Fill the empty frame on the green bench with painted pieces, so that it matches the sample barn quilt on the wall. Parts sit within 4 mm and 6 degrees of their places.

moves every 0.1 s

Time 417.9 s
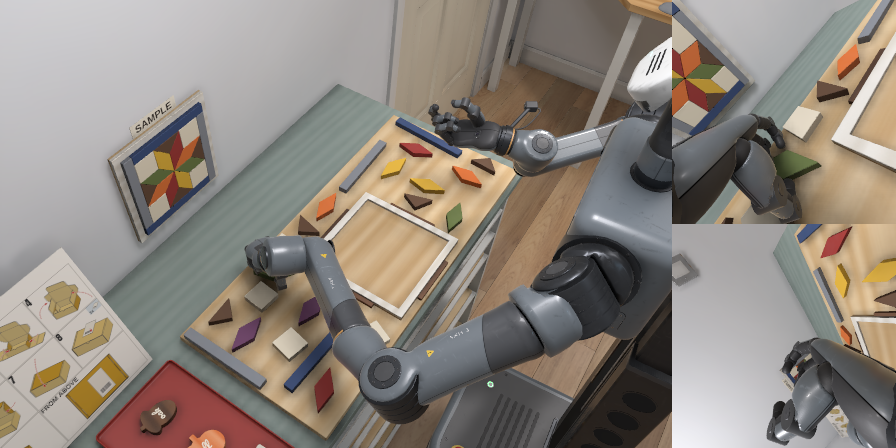C550 R554716510427432506439569539025t517518608i527575609m506544575r487540567e686731517 L465786454500600501552500414028t518484608i527424609m506456575r487459567e521722357

R510508470562482480500e525446511
R507517472557480479500e513445514
R506523475552479479500e503442518
R507528479549478479500e494443518
R509532483547478479500e488445516
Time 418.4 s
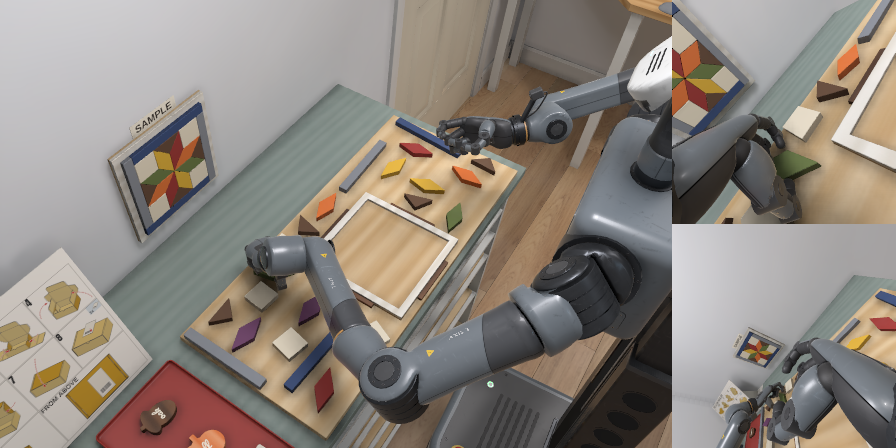C550 R559730493427508432436527572025t517518608i527575609m506544575r487540567e693702525 L465786454500600501552500414028t518484608i527424609m506456575r487459567e521722357

R512533488545479479500e482449514
R513532492542478480500e479452513
R513529496540479482500e475458511
R512526500537480484500e472463509
R510522503535481486500e471468508
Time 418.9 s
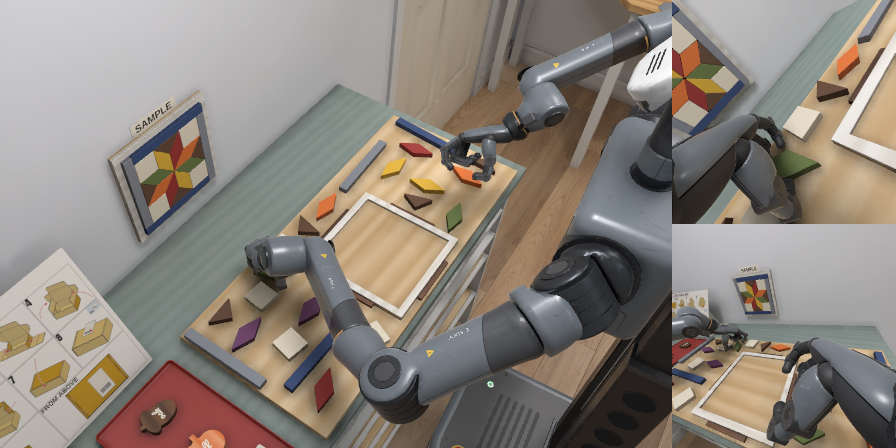C550 R567748491468577445416504554025t517518608i527575609m506544575r487540567e681678531 L465786454500600501552500414028t518484608i527424609m506456575r487459567e521722357

R508517504532482487500
R505511505529484490500
R502508504525486492500e471481503
R500505503522487493500e475486503
R499503502519488494500e479490503
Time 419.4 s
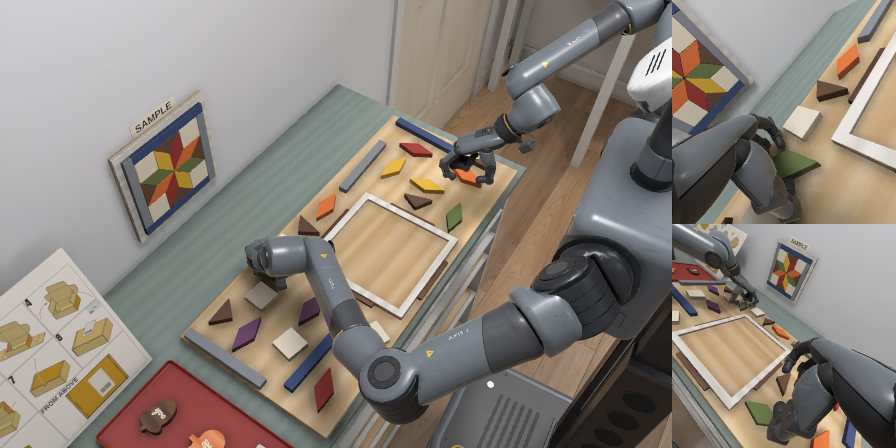C550 R570754494494598483404499529025t517518608i527575609m506544575r487540567e666667534 L465786454500600501552500414028t518484608i527424609m506456575r487459567e521722357

R498501502516490496500
R498500501512493498500
R498499499509494499500
R498499499506496499500
R499500500503498499500e496500501
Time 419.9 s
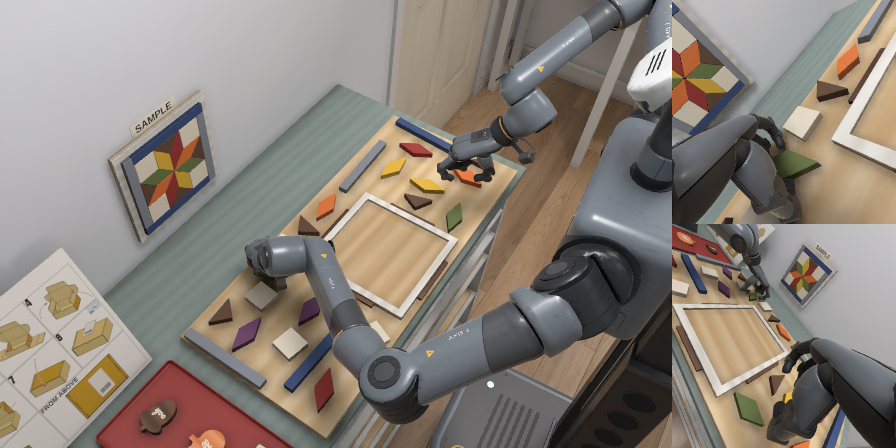C550 R569754495499600501402498518025t517518608i527575609m506544575r487540567e658663534 L465786454500600501552500414028t518484608i527424609m506456575r487459567e521722357

hold
hold
hold
hold
R500507499 L500500500
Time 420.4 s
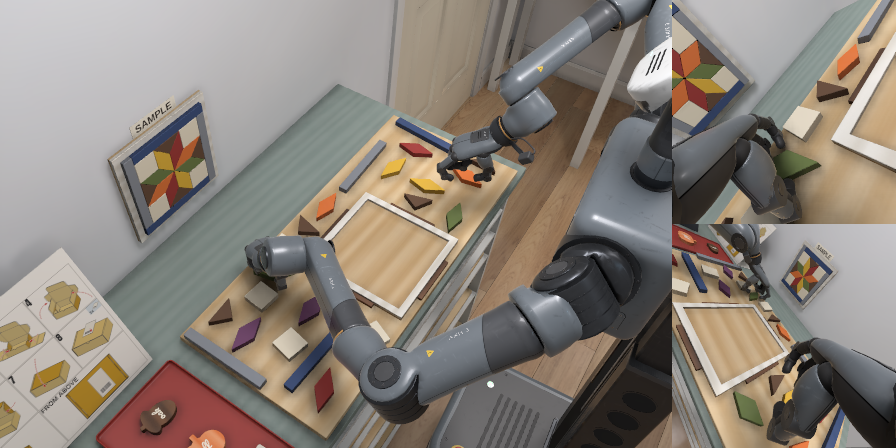C550 R569754495499600501402498518025t517518608i527575609m506544575r487540567e658663534 L465786454500600501552500414028t518484608i527424609m506456575r487459567e521722357

R500515500e484493499
R500526500e471489497
R500533500e461489496
R500533500e461495497
R500528500e469503499
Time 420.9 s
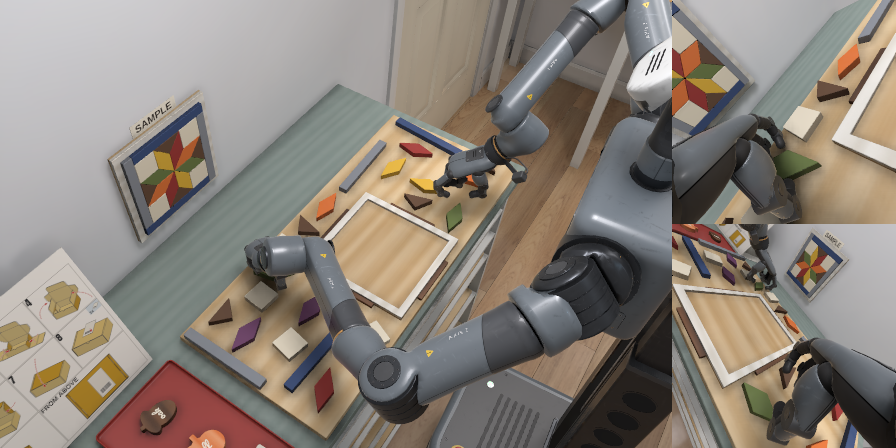C550 R568769495499600501402499518025t517518608i527575609m506544575r487540567e643659533 L465786454500600501552500414028t518484608i527424609m506456575r487459567e521722357

R500519499
R500510499
R500504500
hold
hold
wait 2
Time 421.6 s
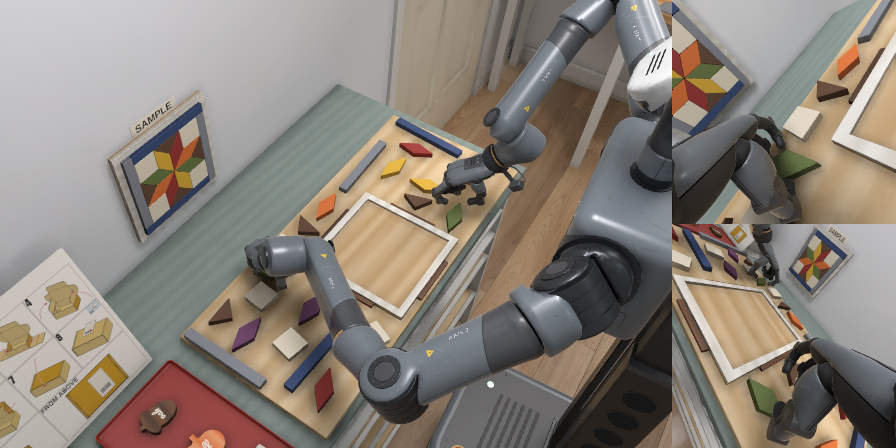C550 R568774495499600501402499518025t517518608i527575609m506544575r487540567e637661533 L465786454500600501552500414028t518484608i527424609m506456575r487459567e521722357

R501493500
R501485500
R501475501500501500500
R500468501
R500468500e530493497
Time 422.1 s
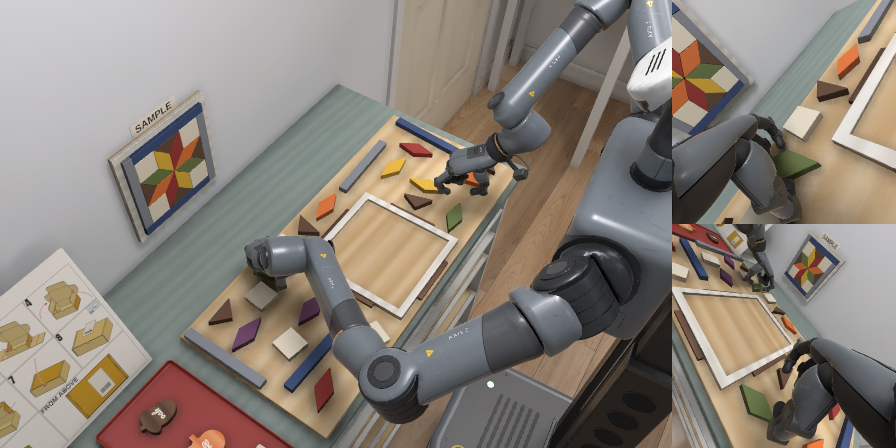C550 R568764496498600502402498519025t517518608i527575609m506544575r487540567e645657532 L465786454500600501552500414028t518484608i527424609m506456575r487459567e521722357

R500473499e527499499
R500481500
R499489500
R500496500
hold
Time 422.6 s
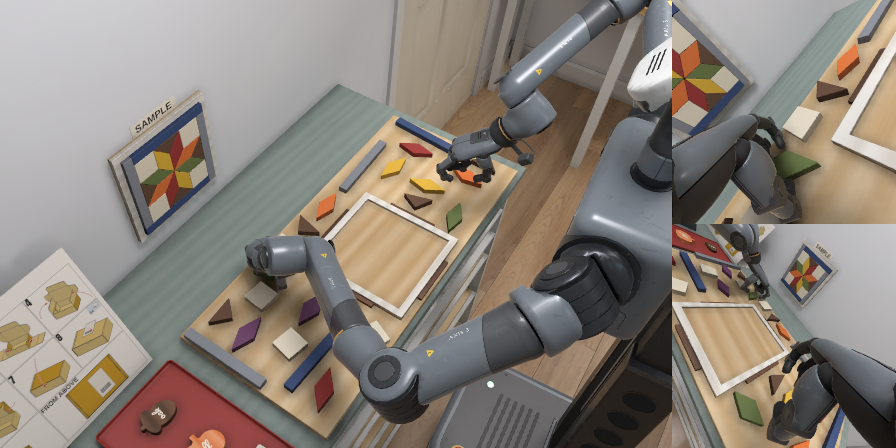C550 R568755495499600501402498518025t517518608i527575609m506544575r487540567e654657531 L465786454500600501552500414028t518484608i527424609m506456575r487459567e521722357

hold
R500500500
R500500500498502500500
R501500498492506500500
R502499497484512501500
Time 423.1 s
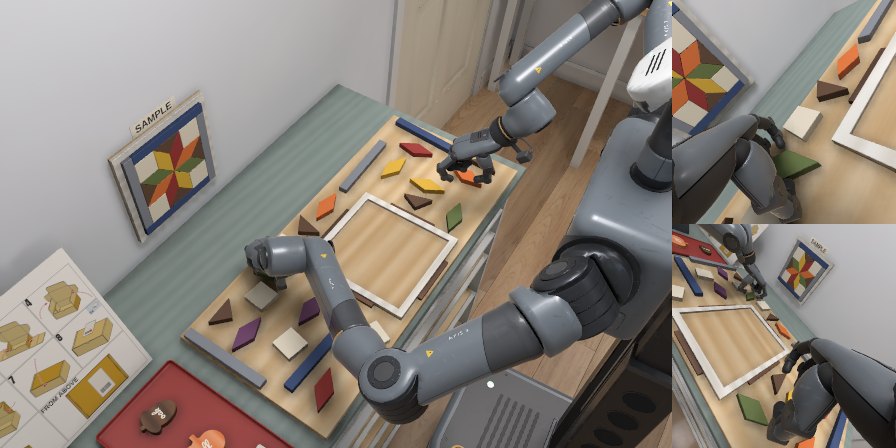C550 R569755494498600493403500524025t517518608i527575609m506544575r487540567e656658532 L465786454500600501552500414028t518484608i527424609m506456575r487459567e521722357

R501497495476519502500e520512503
R499493494468526503500e524515502
R494488494460532505500e531522503
R489482497453537506500
R485477504446541507500e537535499
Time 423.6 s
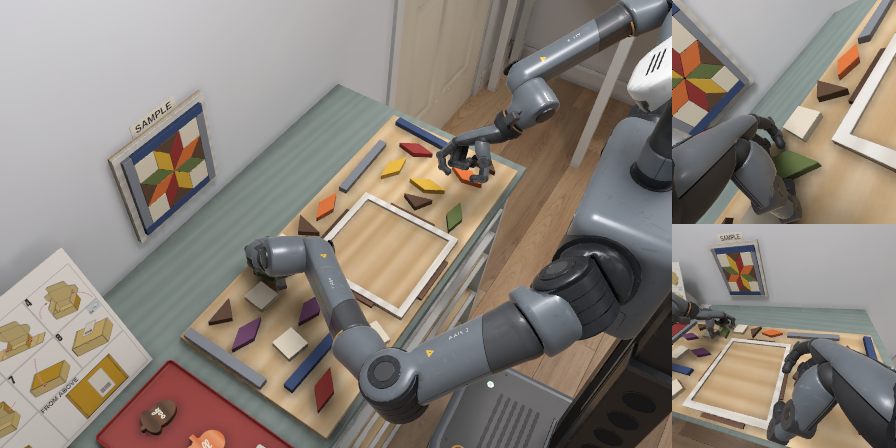C550 R565747490469571437429526565025t517518608i527575609m506544575r487540567e670668533 L465786454500600501552501414028t518484608i527424609m506456575r487459567e521722357

R482472513441544509500e538541496
R481470525438546510500e537546493
R483473537435547511500e534549490
R489482547434546512500e530550487
R495493553436543512500
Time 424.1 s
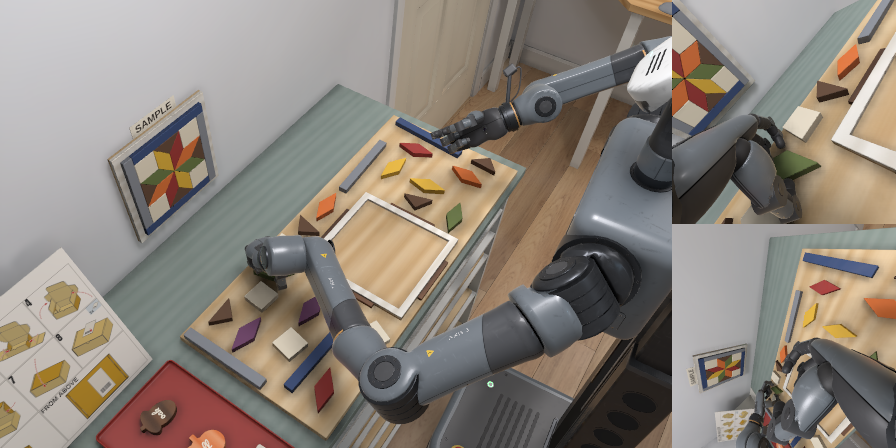C550 R555732510410482461467587536025t517518608i527575609m506544575r487540567e688692529 L465786454500600501552500414028t518484608i527424609m506456575r487459567e521722357

R502506555438541511500
R507518549442537510500
R510527540448533509500
R511532529455528507500
R510531519463522505500
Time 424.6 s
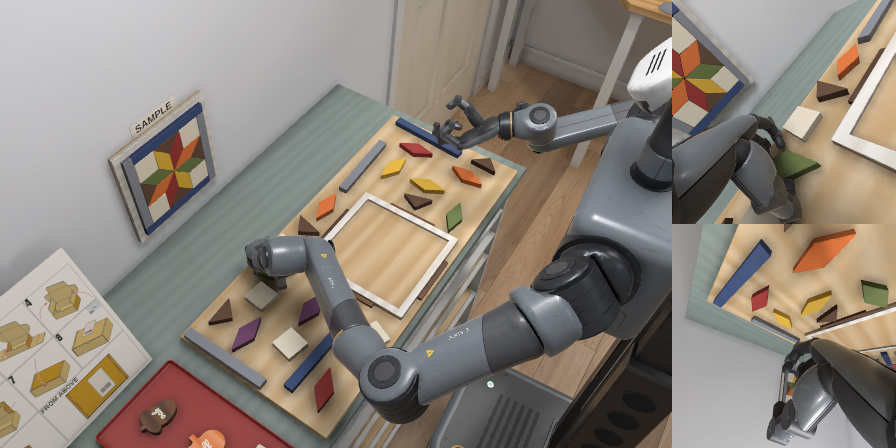C550 R560744534417470547452583470025t517518608i527575609m506544575r487540567e695717518 L465786454500600501552500414028t518484608i527424609m506456575r487459567e521722357

R508527512472517504500
R506519506482511503500
R503510502491505501500
hold
hold
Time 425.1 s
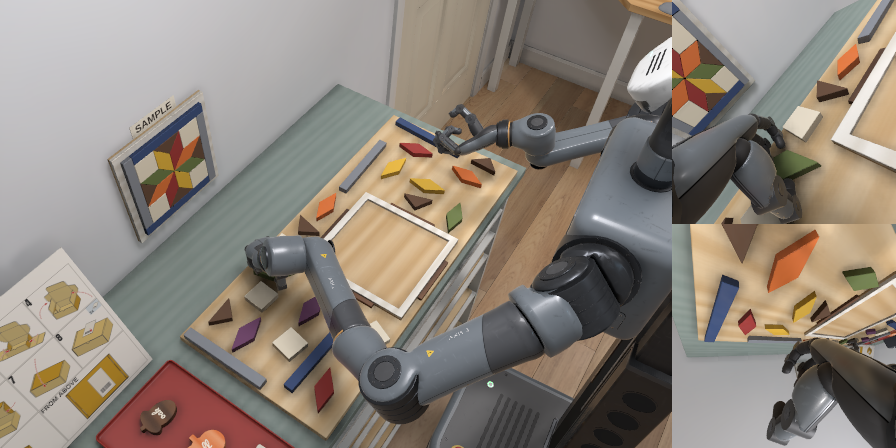C550 R562751537426480564445572459025t517518608i527575609m506544575r487540567e696724513 L465786454500600501552500414028t518484608i527424609m506456575r487459567e521722357

R500499500500500500500
hold
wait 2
R500497500503499500500
R499490499509495499500
R497481496519490497500
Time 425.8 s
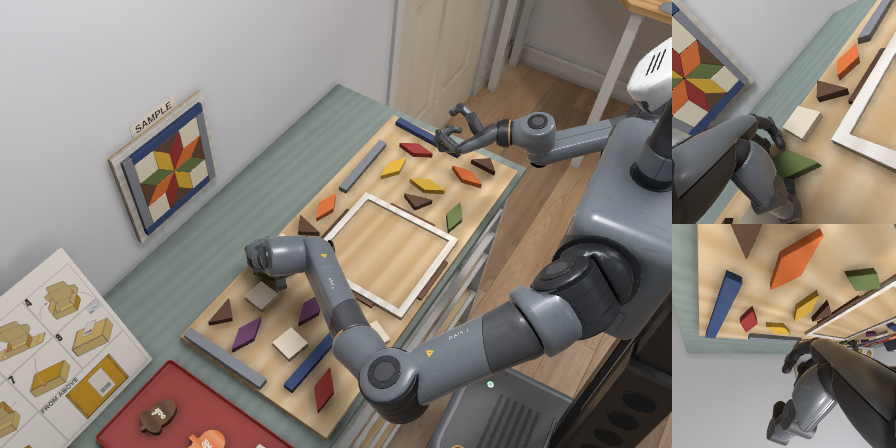C550 R562749537424477561446575461025t517518608i527575609m506544575r487540567e696723514 L465786454500600501552500414028t518484608i527424609m506456575r487459567e521722357

R495473491530484495500
R494468483541477493500
R493467472550471491500
R493474460557466489500
R495485450563461487500
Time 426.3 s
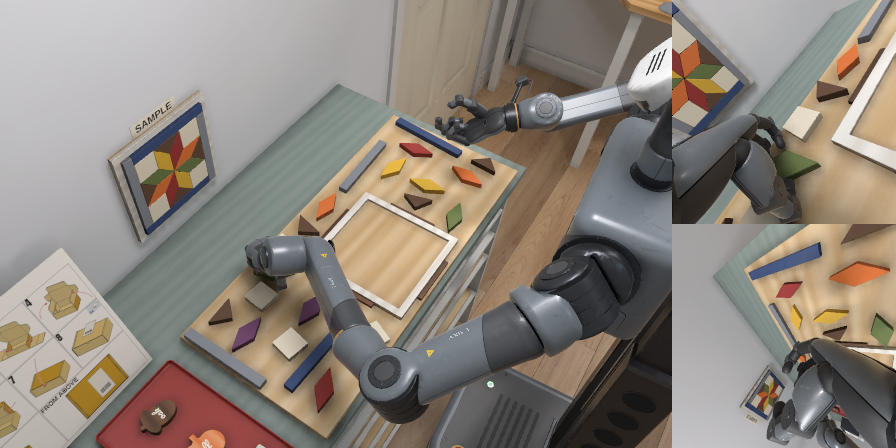C550 R558733523406467495467594513025t517518608i527575609m506544575r487540567e695704522 L465786454500600501552500414028t518484608i527424609m506456575r487459567e521722357

R500499445567456486500e481450518
R507512446568453485500e478452516
R514523453568451486500e471455514
R518529465567450487500e466456513
R518529477563450488500e461461511
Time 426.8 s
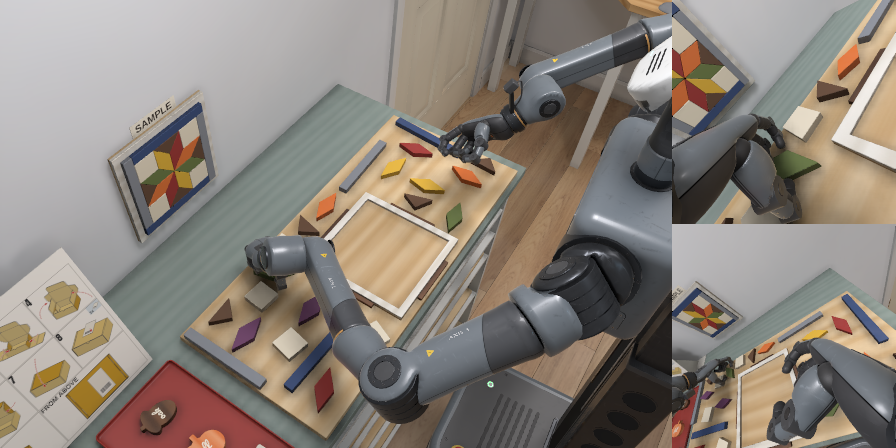C550 R564743495449551431444541572025t517518608i527575609m506544575r487540567e682678531 L465786454500600501552500414028t518484608i527424609m506456575r487459567e521722357

R515525488558453489500e460467508
R510519496551458492500e461473506
R504512501544463495500e464479503
R500506501535470496500e469485502
R498502502527478498500e476490501
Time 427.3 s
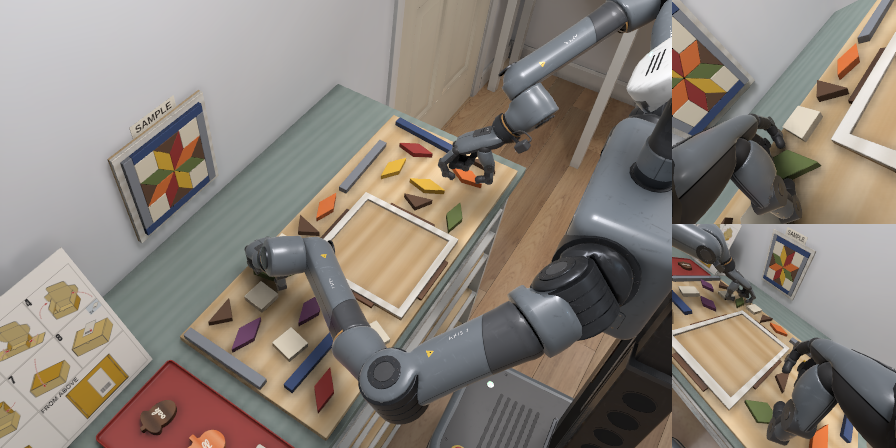C550 R569754494496599485405501531025t517518608i527575609m506544575r487540567e663665534 L465786454500600501552500414028t518484608i527424609m506456575r487459567e521722357

R498500501517485499500
R498500500508493499500
R499500500503498500500
hold
hold
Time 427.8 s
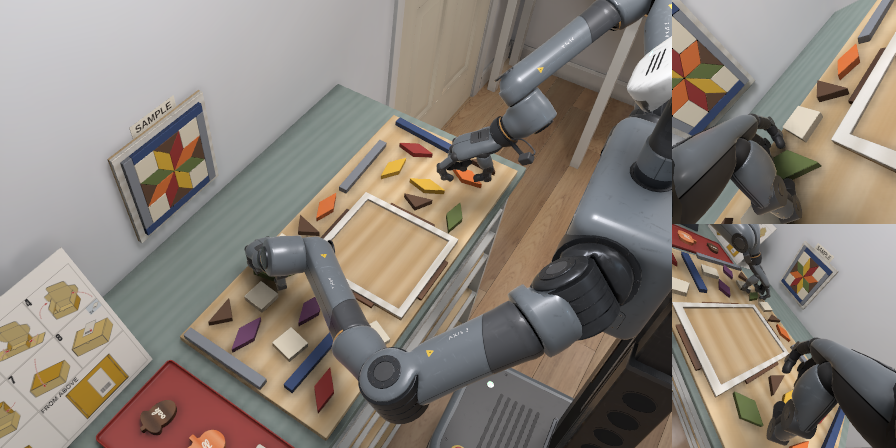C550 R569754495498600502402498518025t517518608i527575609m506544575r487540567e658663534 L465786454500600501552500414028t518484608i527424609m506456575r487459567e521722357

R501506500
R500515500
R499526500e472491498
R500533500e461489496
R500533500e461494496
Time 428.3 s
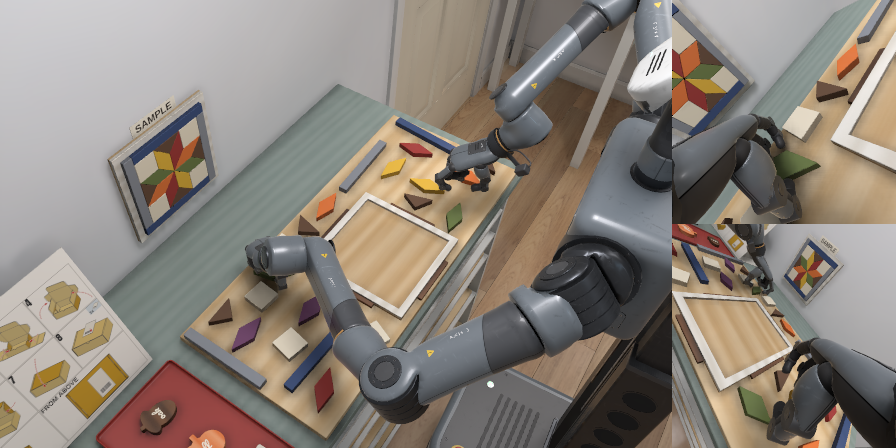C550 R569764495499600502402498518025t517518608i527575609m506544575r487540567e647660533 L465786454500600501552500414028t518484608i527424609m506456575r487459567e521722357

R500528499
R500519499
R501511500
R501505500500500500500
hold
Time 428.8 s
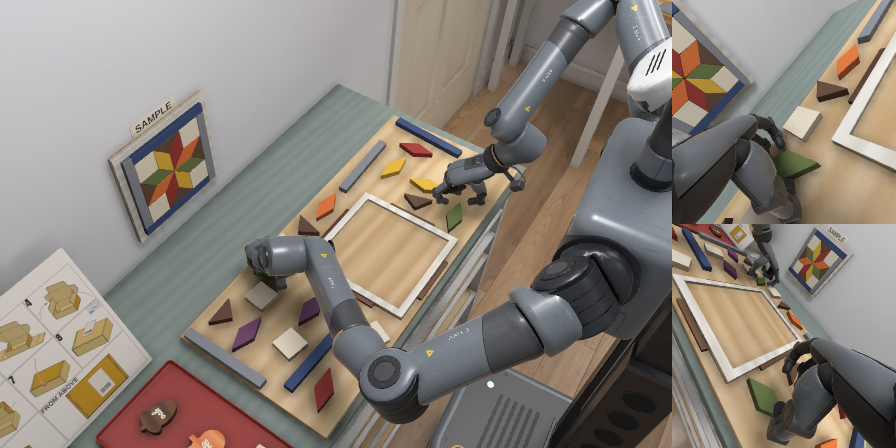C550 R569774495499600502402499518025t517518608i527575609m506544575r487540567e637662533 L465786454500600501552500414028t518484608i527424609m506456575r487459567e521722357

L500500500
hold
hold
R500493501
R500485501
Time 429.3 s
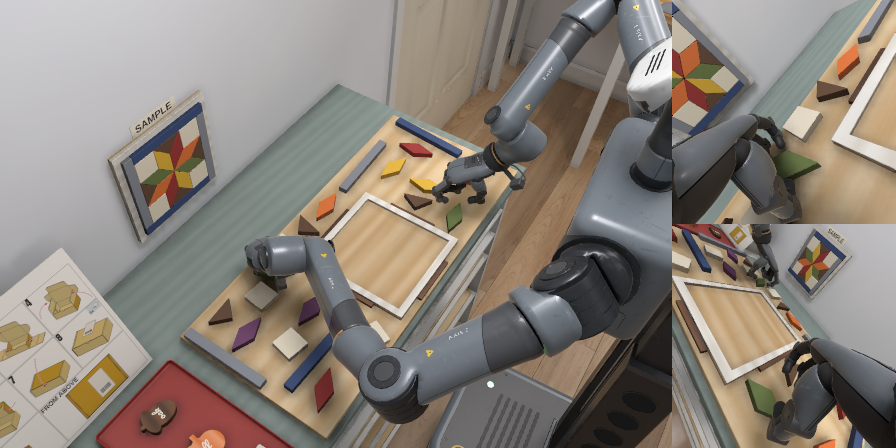C550 R568772496499600502402498518025t517518608i527575609m506544575r487540567e638661533 L465786455500600501552500414028t518484608i527424609m506456575r487459567e521722357

R501475500
R501467500
R500467500
R500472500e527499499
R500481500
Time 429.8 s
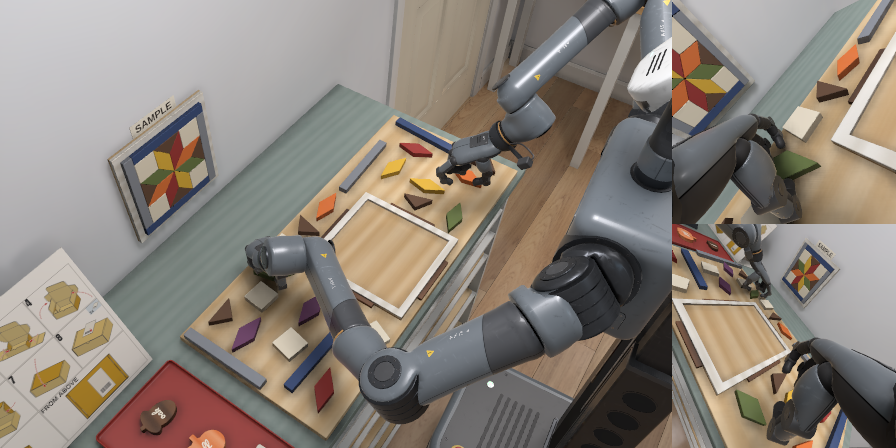C550 R569757495498600501402498518025t517518608i527575609m506544575r487540567e652657531 L465786454500600501552501414028t518484608i527424609m506456575r487459567e521722357

R500489500
hold
R499499500
hold
hold
hold
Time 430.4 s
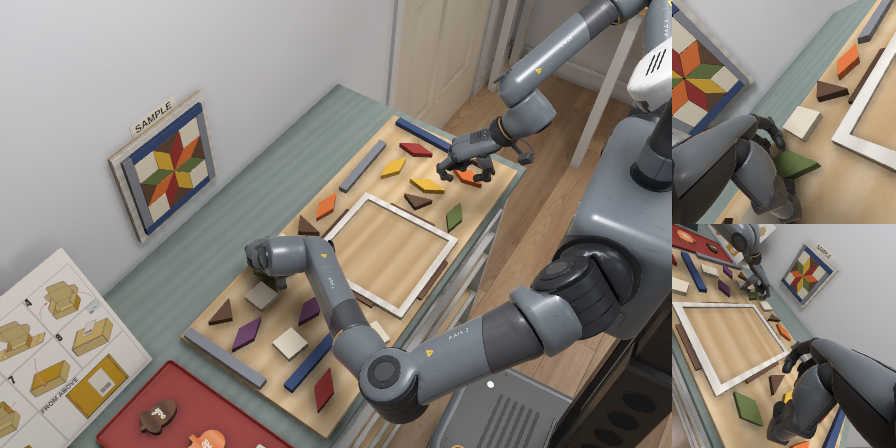C550 R568754495499600501402498518025t517518608i527575609m506544575r487540567e655657531 L465786454500600501552500414028t518484608i527424609m506456575r487459567e521722357

R501500499498502500500
R501499498492507500500
R502499496484513501500
R501497495476519502500e520512503
R499494494468526503500e525516503
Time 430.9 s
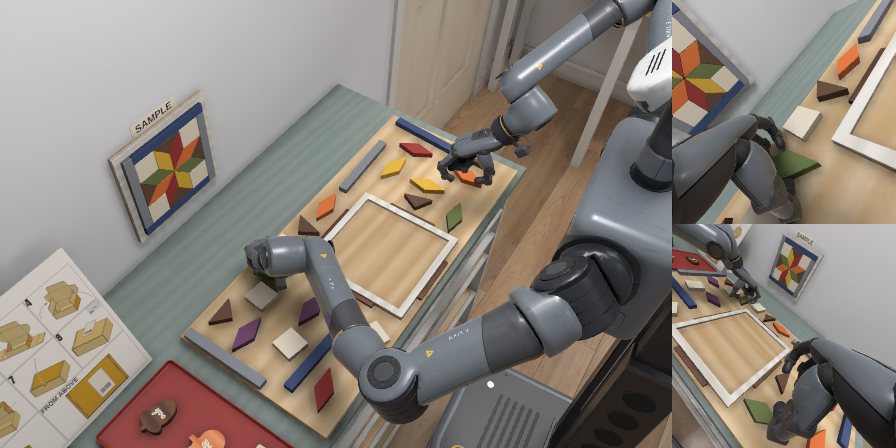C550 R569754493495598480406503535025t517518608i527575609m506544575r487540567e660660532 L465786454500600501552500414028t518484608i527424609m506456575r487459567e521722357

R495489494460532504500e530523503
R491483497453537505500e535530502
R486477503447541507500e537535499
R482473512442545508500e536540496
R481470524438546509500e535545492
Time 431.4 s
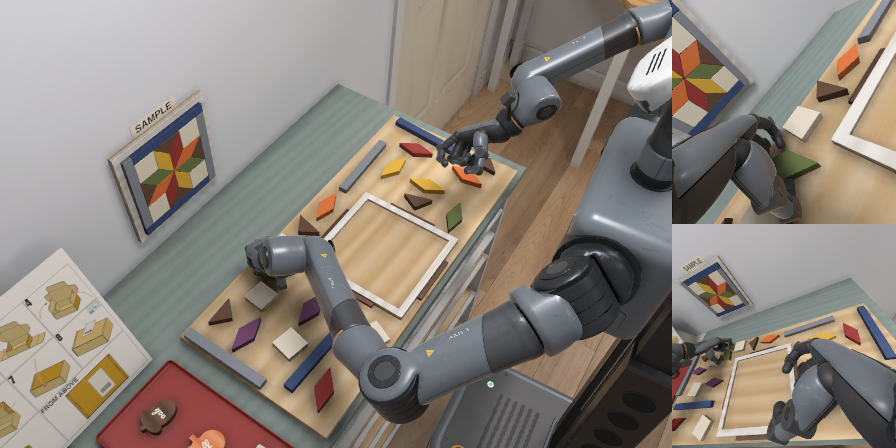C550 R561742492449547428444546569025t517518608i527575609m506544575r487540567e678677532 L465786455500600501551500414028t518484608i527424609m506456575r487459567e521722357

R484474537435547510500e536548489
R488481548434546511500e530550486
R495492553435544511500
R502506556437542510500
R508517551440539510500e517548478
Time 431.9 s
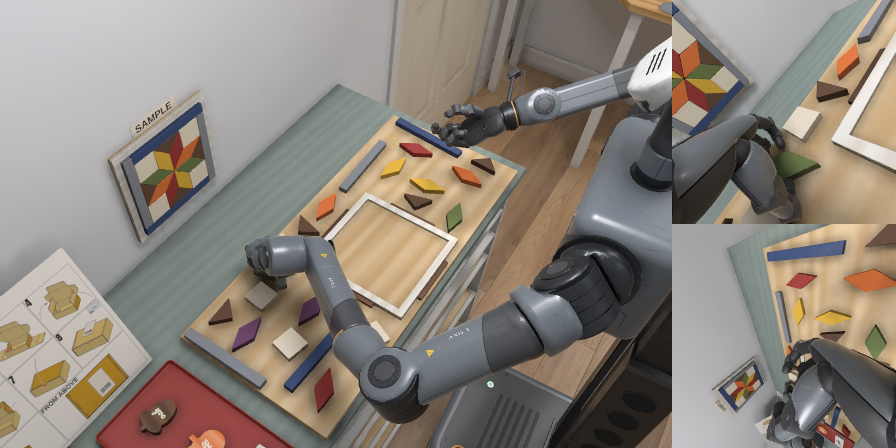C550 R555732516406472480469593518025t517518608i527575609m506544575r487540567e693703524 L465786455500600501552500414028t518484608i527424609m506456575r487459567e521722357

R511527542446534509500
R512532531453529507500
R511533521460524505500
R509530513469518504500
R506522507479513503500
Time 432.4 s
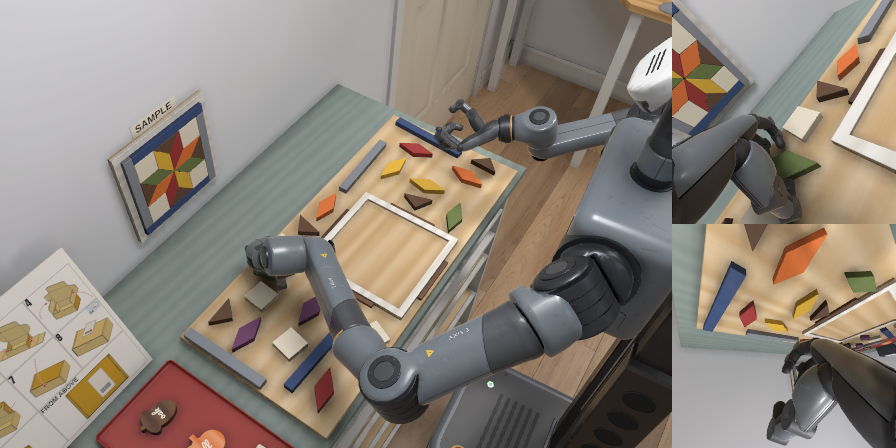C550 R562749537423479560447573458025t517518608i527575609m506544575r487540567e696722514 L465786455500600501552500414028t518484608i527424609m506456575r487459567e521722357

R504512503488507501500
hold
R501501500
hold
hold
hold
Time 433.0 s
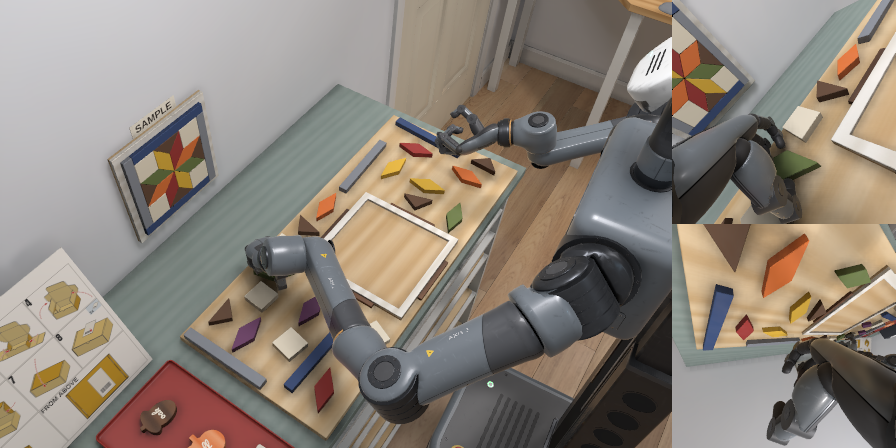C550 R563753538427485567443568454025t517518608i527575609m506544575r487540567e696724513 L465786454500600501552500414028t518484608i527424609m506456575r487459567e521722357

R499496499504498500500
R498488498512494499500
R497478496522489497500
R494469490533482495500
R492465481544475492500
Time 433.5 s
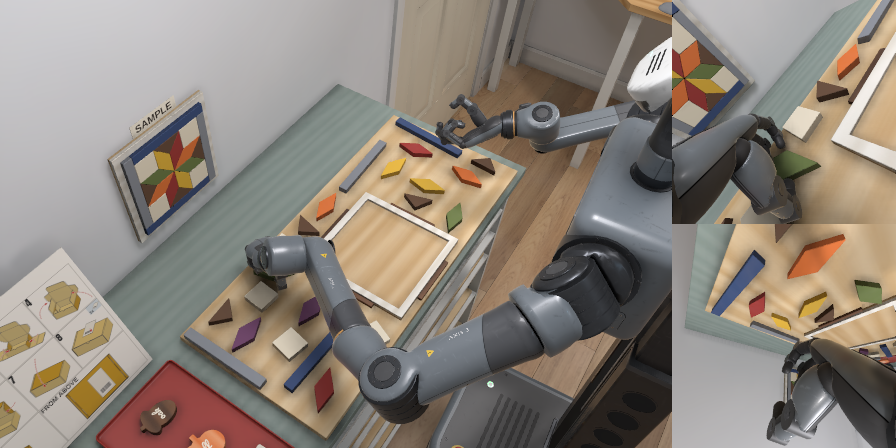C550 R561741534414468541456586474025t517518608i527575609m506544575r487540567e697717516 L465786455500600501552500414028t518484608i527424609m506456575r487459567e521722357

R492467470553469490500
R492474457560464489500
R495486448566458488500
R501500443570453486500e482451518
R508515446571451486500e474448518
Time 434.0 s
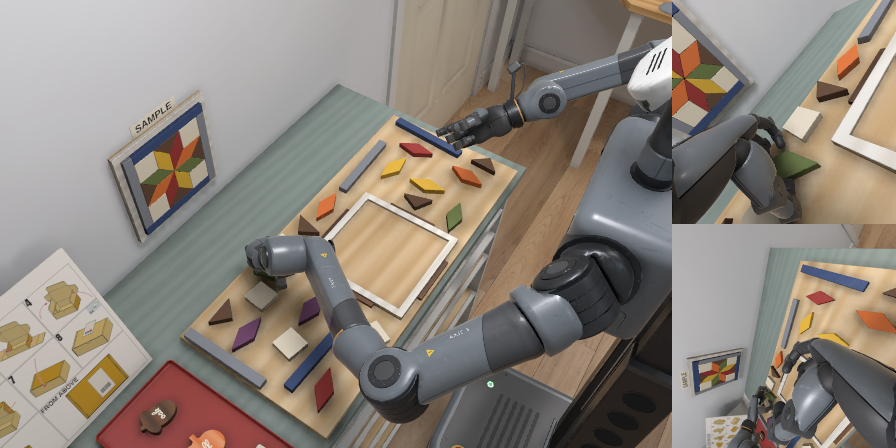C550 R559735506417504444466576555025t517518608i527575609m506544575r487540567e692692526 L465786455500600501552500414028t518484608i527424609m506456575r487459567e521722357

R514525454569449487500e469452516
R518530466567448487500e464459513
R518529478563449488500
R514524490558453491500
R508517498550458493500e461474505
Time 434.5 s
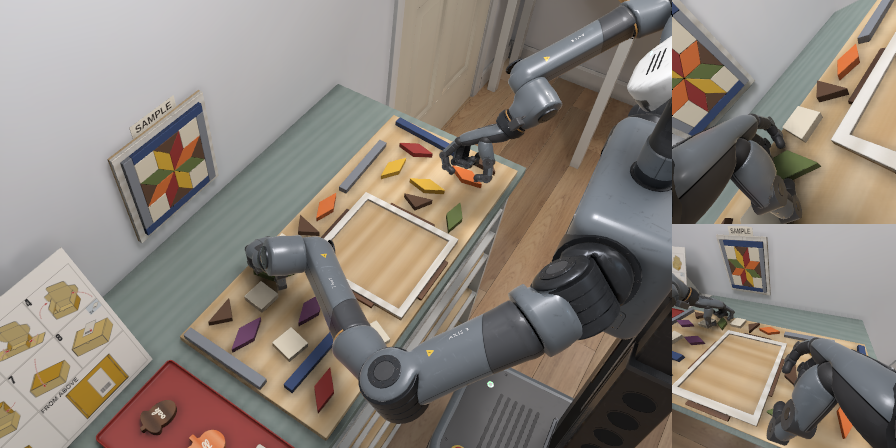C550 R569752493484589458417511554025t517518608i527575609m506544575r487540567e672670533 L465786454500600501552500414028t518484608i527424609m506456575r487459567e521722357

R503510502542464495500e465482502
R499505501533471497500e471488502
R497501501525478499500e478491501
R498501501515487499500
R498500501507495500500
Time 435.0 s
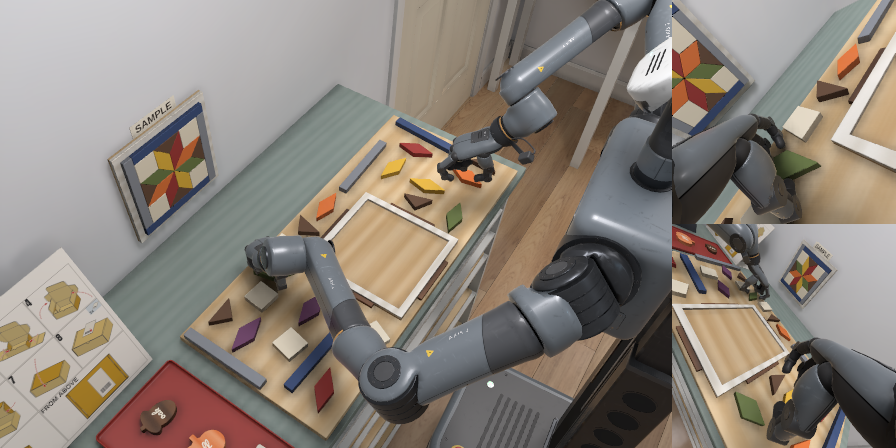C550 R569754495499600501402498518025t517518608i527575609m506544575r487540567e659663534 L465786454500600501552500414028t518484608i527424609m506456575r487459567e521722357

hold
R501499500500500500500
R501500500
hold
hold
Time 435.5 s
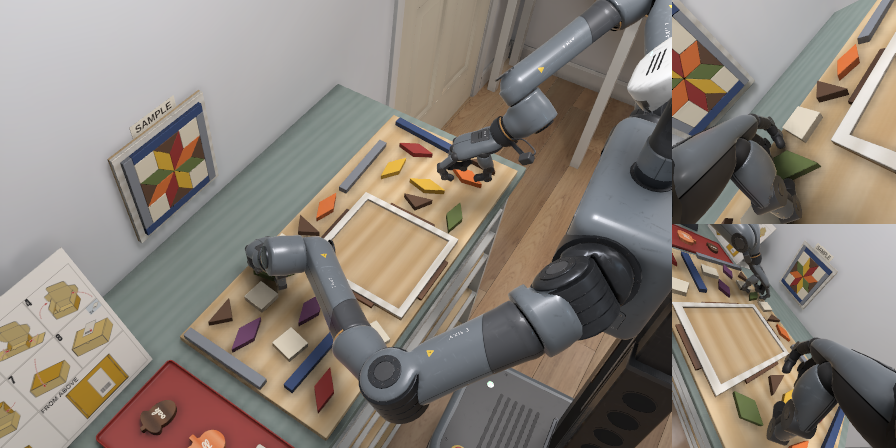C550 R569754495498600502402498518025t517518608i527575609m506544575r487540567e658663534 L465786455500600501552500414028t518484608i527424609m506456575r487459567e521722357

R500506500
R500515500e485495499
R500526500e471490498
R499532500e461490497
R500533499e461495497
